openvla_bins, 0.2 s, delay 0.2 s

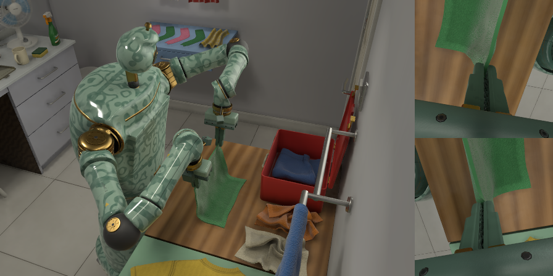R -36 147 1203, 9 62 78, 93 22 -28, 2. L 44 16 1362, -5 87 48, -94 -21 27, 3. Base. Camera 1026, -4 -79 -61

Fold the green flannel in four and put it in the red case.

119 138 139 131 123 134 4 119 137 140 130 124 134 3 128 128 128
